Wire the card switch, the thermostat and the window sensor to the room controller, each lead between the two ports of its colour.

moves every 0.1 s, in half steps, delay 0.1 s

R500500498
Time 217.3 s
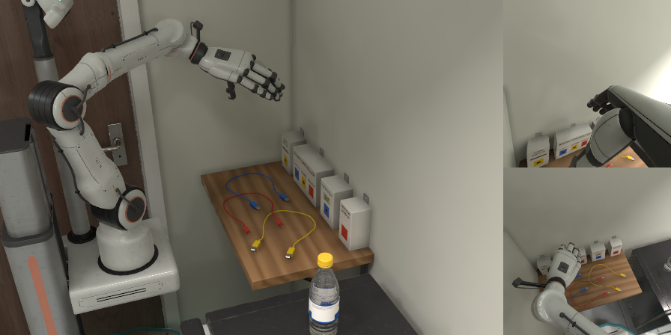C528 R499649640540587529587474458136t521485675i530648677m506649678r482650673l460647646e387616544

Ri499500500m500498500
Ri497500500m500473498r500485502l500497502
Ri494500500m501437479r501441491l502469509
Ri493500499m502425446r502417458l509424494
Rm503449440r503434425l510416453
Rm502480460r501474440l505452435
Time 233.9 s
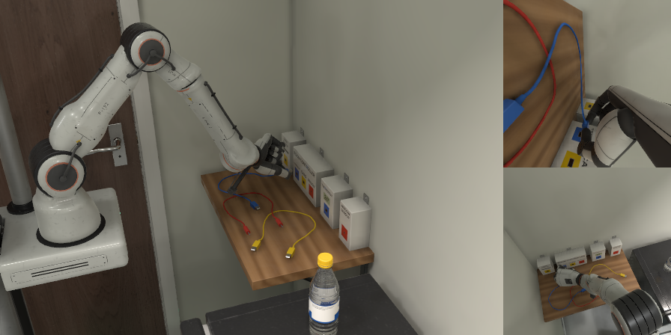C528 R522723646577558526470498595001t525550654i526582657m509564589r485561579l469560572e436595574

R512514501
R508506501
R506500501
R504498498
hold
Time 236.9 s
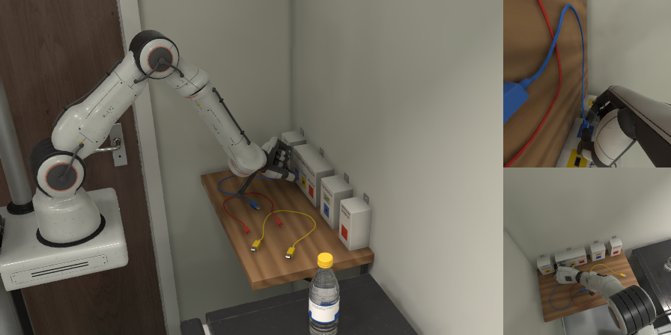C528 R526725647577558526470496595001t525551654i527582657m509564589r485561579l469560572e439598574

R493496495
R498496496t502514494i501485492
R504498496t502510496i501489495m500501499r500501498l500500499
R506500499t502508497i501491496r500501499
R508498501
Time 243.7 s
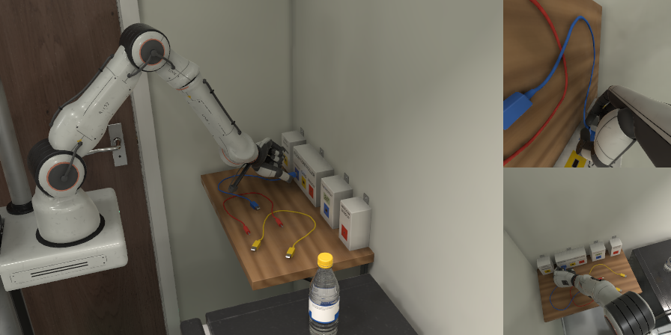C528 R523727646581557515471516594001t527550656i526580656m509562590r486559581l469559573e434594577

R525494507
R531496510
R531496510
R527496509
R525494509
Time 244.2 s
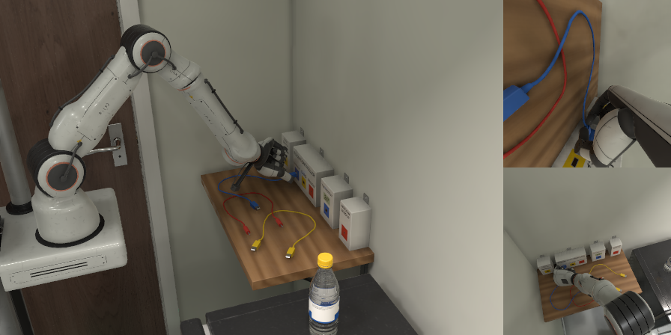C528 R525726647580557515471517594002t530549655i526580656m509564589r485560580l469560572e434595577

R523494507
R524494503
hold
hold
R516496502
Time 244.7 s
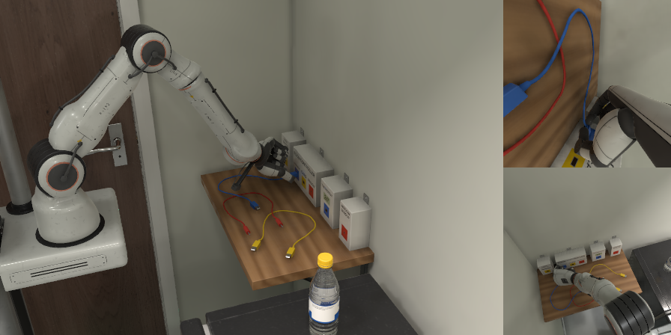C528 R525726647580558515471516594002t530549655i526580656m509564589r485560580l469560572e435595577

R508498501
R500498498
R494500497
R494500497
hold
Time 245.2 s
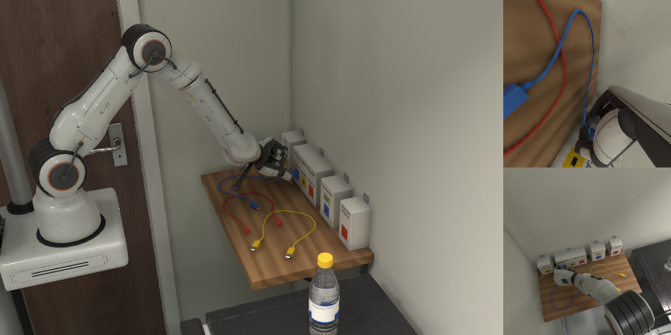C528 R525726647581557515471516594001t530550656i526580657m509564589r485560580l469560572e434595577

hold
R500498496t500519490i504483490
R503494494500500500500t501500500i500499500
R501494494t500499500i498501500
R500490496t500498500i495502500
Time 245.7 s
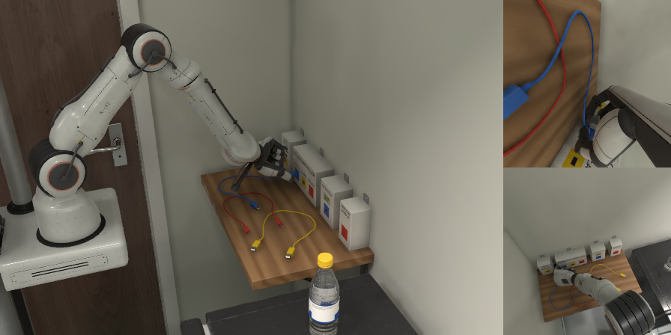C528 R524726647581557515471516594001t530550656i529581657m509564589r485560580l469560572e434594577

R498482496t500497500i499502500
R493474495t500496500i499502499
R483466492t498493499i498509499m500498506r500499502l501497503
R473462489t496495499i498508499m500497510r500497509l500498504
R471466489t496498499i499505500m500498511l501497508
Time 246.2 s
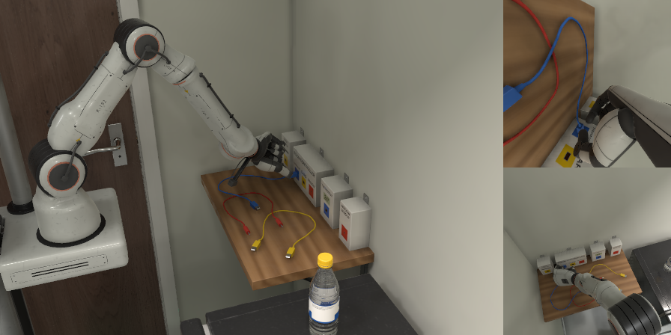C528 R522720645581557515471516594011t529543655i525588656m509563593r486559582l469558574e431591575

R477474491t497500499m499500508r500499504l501499505
R486486496t498500500m499500506r500500503
R494494497r500500503l501500502
Ri500499500l500500502
Rm500501501r500500503l500500502
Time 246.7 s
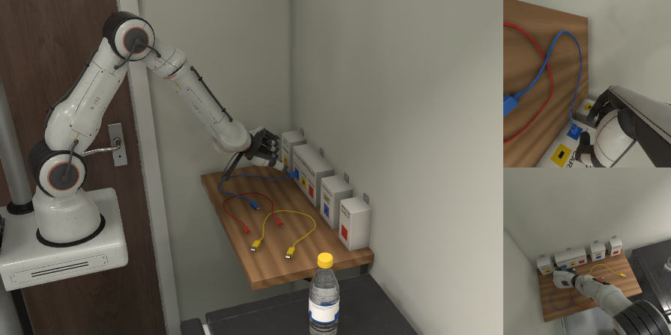C528 R518716644581557515471516594013t525542655i525591656m509561604r486557591l470556581e426586573

Rr500500503l500500502
R499496492502506500500
R498496486502512498500l501499502
R497496477502520498500
R495498471502526496500
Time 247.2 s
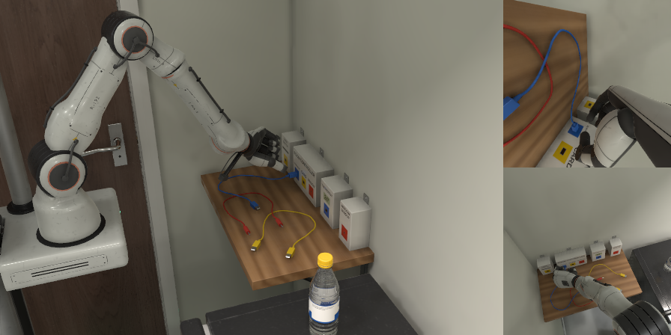C528 R518715642582556511477515596013t525542655i525591657m509562605r486557594l469555584e425585573

R496498465502532496500
R494498461502536496500
R494496461503536494500
R495498459501536494500
R495498459500536496500
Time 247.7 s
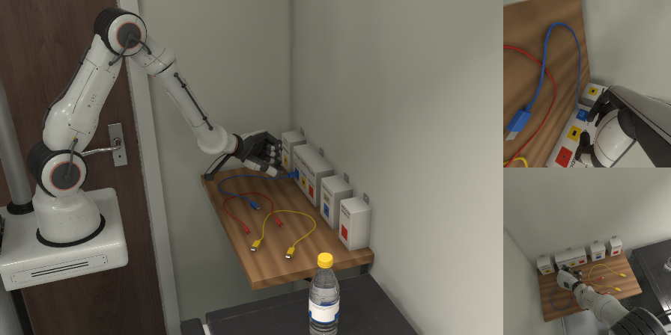C528 R518715630583554484511513599013t525542655i525591657m509562605r486557594l470555585e420584575

R497496459503536494500
R497498459503538494500
R497498459500538496500
R497496459500538496500
R497498459501536494500
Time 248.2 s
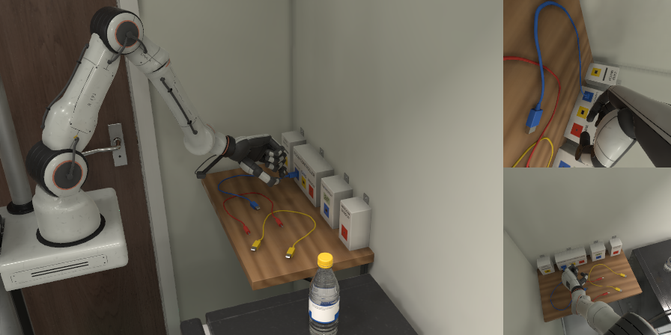C528 R517714618575552458543510590013t525542655i525591657m509562605r486557594l470555585e418584579

R497498459501538494500
R497498459503538494500
R498496462503536494500
R499496460500536496500
R499496460500538496500
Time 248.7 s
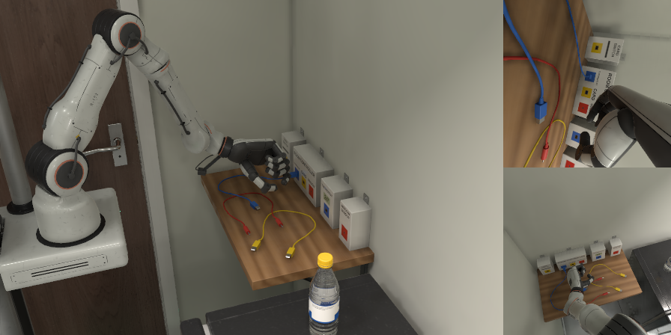C528 R516714608561550439568505573013t525542655i525591657m509562605r486557594l470555585e418586583

R499498460501538494500
R497502459501536494500
R497504459500534496500
R499510458500530496500
R499518460500526496500
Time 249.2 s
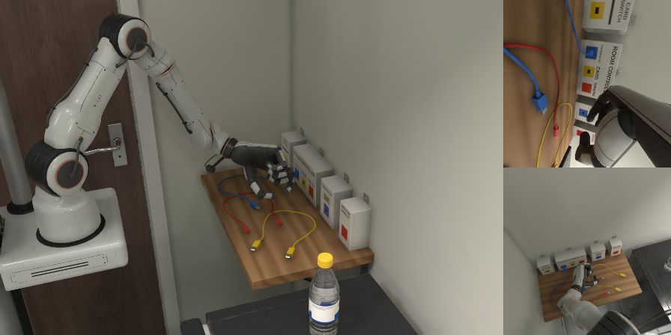C528 R514715595538550422590501545013t525542655i525591657m509562605r486557594l470555585e421591588

R498522466500518496500
R499518476500510498500
R498510486500506500500
hold
R498498498
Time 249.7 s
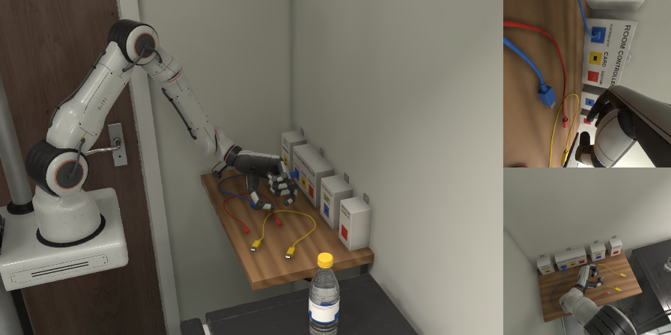C528 R513719589531550419594500535013t525542655i525591657m509562605r486557594l470555585e424594589

hold
hold
R500510496
R501522494500502500500
R501534490500504500500
R501538490500506498500
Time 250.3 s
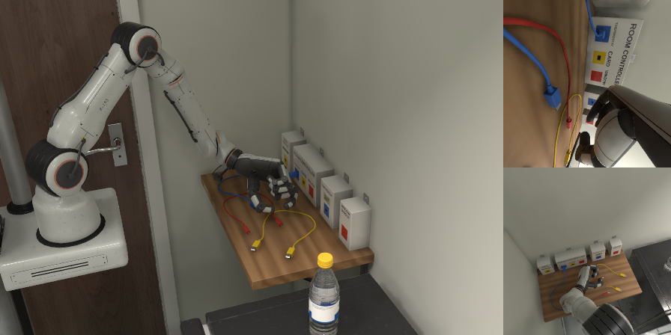C528 R514723589530550418594500534013t525542655i525591657m509562605r486557594l470555585e426596590

R499540492
R498534496498502500500
R500522496
R500514498
R498506498
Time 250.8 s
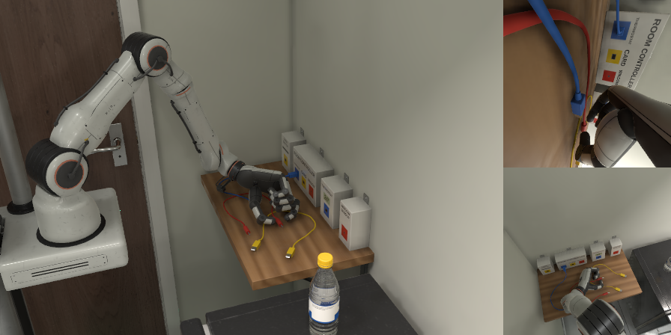C528 R514732587527548417595500531013t525542655i525591657m509562605r486557594l470555585e431604595

hold
hold
hold
R500500498t500505500i501495500
R500504498
Ri501495500
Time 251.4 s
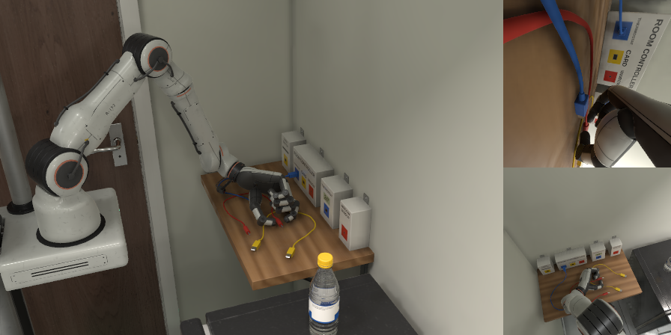C528 R514733587528549417595500532009t524545655i525588657m509562605r486557594l470555585e431604595

Rt501502500i500495500
Rt501502500i500495500
Rt500503500i500494500
Rt501504500i501494500
Ri501494499
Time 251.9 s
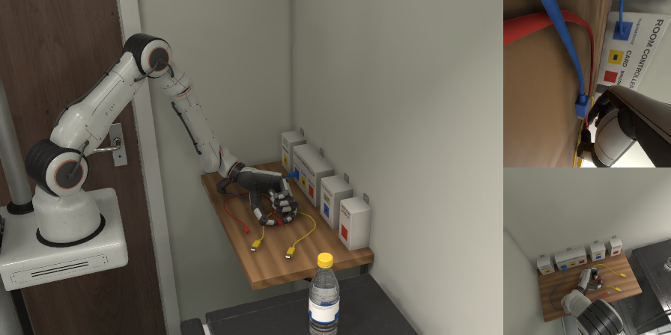C528 R514733588528549417595500532002t524548655i525583658m509562605r486557594l470555585e431605595

Rt501504500i501493499
Rt500501499i500497498
Rt501504497i501495496m500500498r500500497l500501498
Rt501507496i501492495m500500495r500500496l501501496
Rt502508496i502491495r500500496
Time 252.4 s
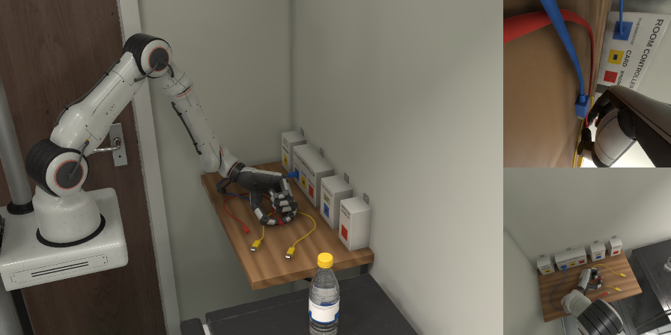C528 R514733588528549417595500532000t524551654i526580657m509562604r486557592l469556583e431605595

R496500498t501508497m500500495r500500496l501501496
R496498498m500500496r500500496l501501497
R496494498502498500500m500500496r500501496l501501497
R498486498502496500500i501491496m500500496r500501496l500501497
R500474500500490500500t501505498i501494497m500500496r500501496l500501497
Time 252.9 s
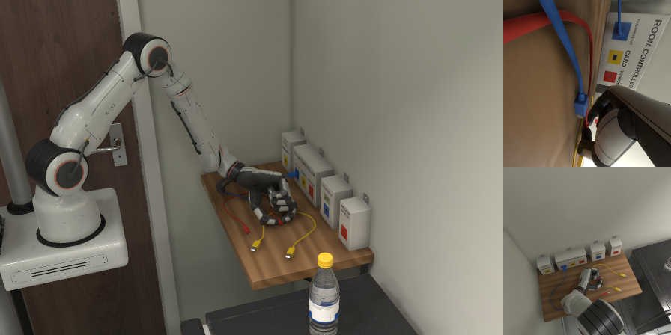C528 R514732588529549418594500533000t524552654i526579656m509562595r486558585l470558577e430603594

R500466502500482500500t501502499i501496499m500500496r500501496l500501497
R502458504500474500500t501503499i501496498m500501496r500501497l500501497
R503456506500468500500r499501497
R505464511500464500500t500505498i500495497m500502498r499502498
R506472515500462500500t500506498i501494497m500501499
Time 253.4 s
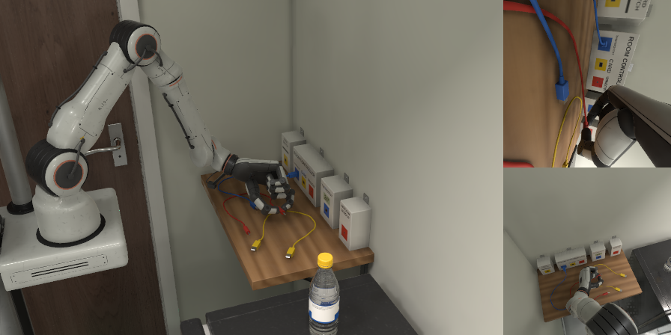C528 R516722591549549428583500556000t525551654i526579657m509563590r486560580l469559573e425592586

R506482517502462500500i501493497r500502499
R508490517502462500500t501507497i502492496
R508494517502462500500t501508497
R508494517502462500500
R508492517502462500500t501509497i501491496
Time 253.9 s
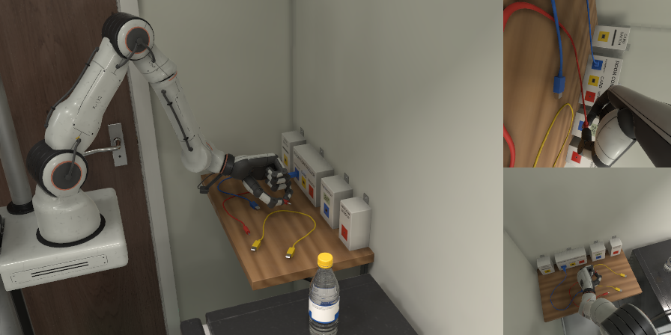C528 R520719598571549449558500581000t524551654i527579657m509564589r486561580l469559573e424587578

R510492517502462500500
R510492517502462500500
R510492517502462500500
R510494517502462500500
R510494517502460500500
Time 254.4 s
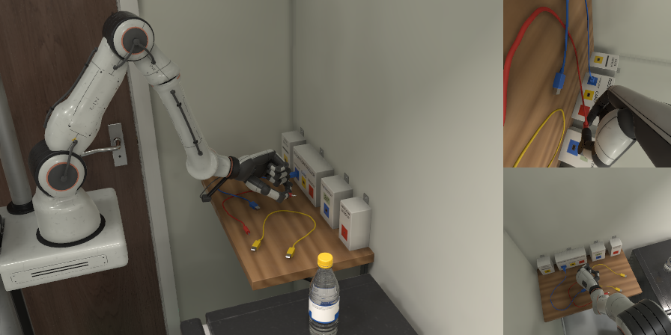C528 R523717605584549477527500596000t524552654i526579657m509564589r486561580l469559573e427585569

R512494517502460500500
R512492517502462502500
R512492519500462502500
R512492517502462500500
R512494515502462500500
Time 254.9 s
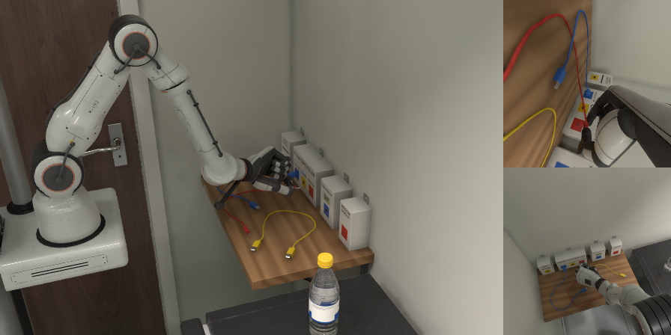C528 R525716612586550507491500600000t524552654i526579657m509564589r486561580l469559573e432586561

R510494515502466500500
R509494511502474500500
R505496507502482502500
R504496504
R500498502500498500500t501507497i501492496l500500499
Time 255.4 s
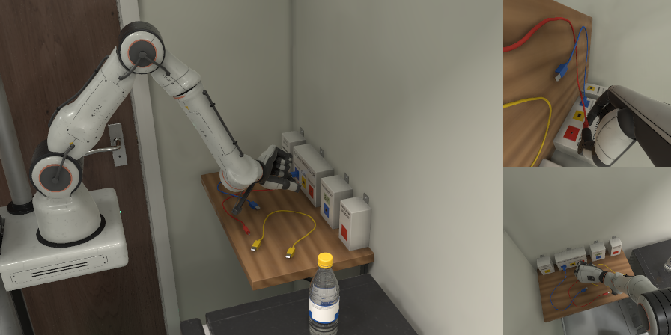C528 R527715616582551526471499596000t524552654i526579657m509564589r486561580l469559573e436589557

Rt501504498i501495497m500500499
Ri501496498m501500500
Rt501504498m500500501l501500501
Rr500500501
R500500498
